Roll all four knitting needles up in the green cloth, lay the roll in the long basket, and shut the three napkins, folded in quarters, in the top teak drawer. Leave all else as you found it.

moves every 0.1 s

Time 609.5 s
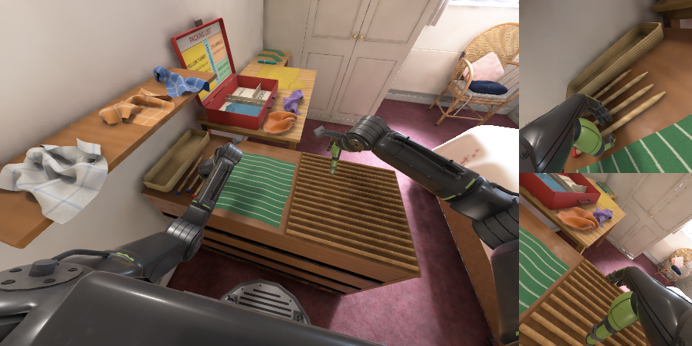C550 R564612361500600499521501598096t515488623i521606624m504606625r487607622l472604602e610570279 L448650371493600502595507470022t515472624i524435625m507435625r490460566l479461559e448617292 E512550

L501504499
L501504498
L502504498
L502504498
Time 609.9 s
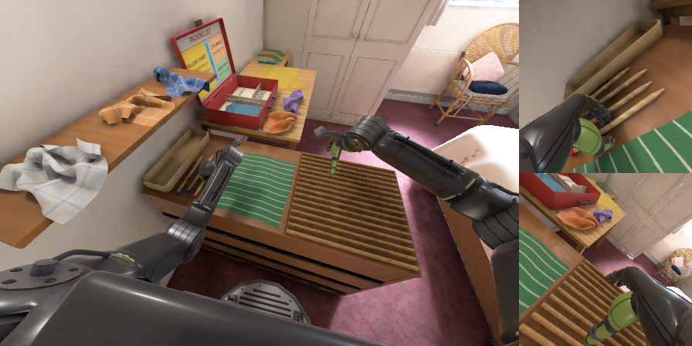C550 R564612361500600499521501598096t515488623i521606624m504606625r487607622l472604602e610570279 L449652371493600502595507470022t515472624i524435625m507434625r490460566l479461559e448618291 E512550

L502503499
L501503499t500501501
L500503499
hold
Lt501503501
hold
Lt501499501i500504500m500504500
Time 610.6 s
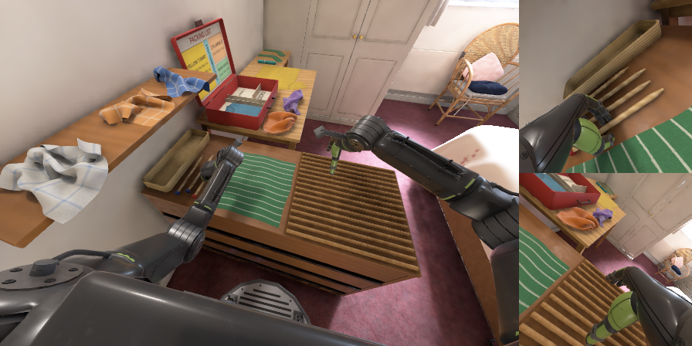C550 R564612361500600499521501598096t515488623i521606624m504606625r487607622l472604602e609570280 L449652371494600503595507470020t514470624i524435625m507434625r490460566l479461559e449618292 E512550

Lt501498500i500501500m500501500r500500499
Lt501494499i500503499m500503499r500500497l500500498
Lt501494498i499503499m500503499l501500497
Lr500500497
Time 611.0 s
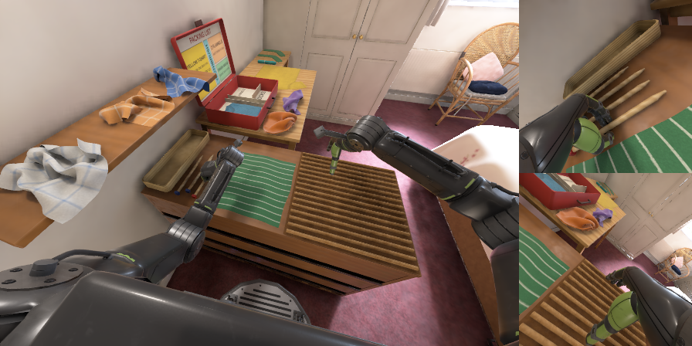C550 R564612361500600499521501598096t515488623i521606624m504606625r487607622l472604602e609570280 L450653371494600503595507470013t515466623i523438624m507438624r490460563l479461557e449618292 E512550

Lt501496499i500501500r500500497l501499497
L498502499500500501500r500500497
Lr500500497l500500498
Ll500499498
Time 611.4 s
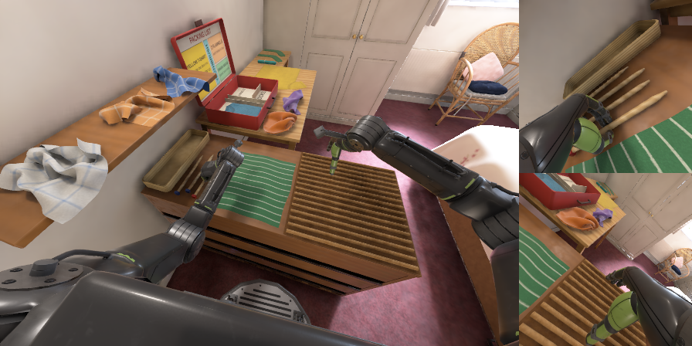C550 R564612361500600499521501598096t515488623i521606624m504606625r487607622l472604602e609570279 L450653371493600503595507470010t515465623i523439624m507439624r490460560l479460554e449618292 E512550

Lr500499498
Li500501500
Ll500499499
Lr499499499
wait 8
L498499499
L498496499
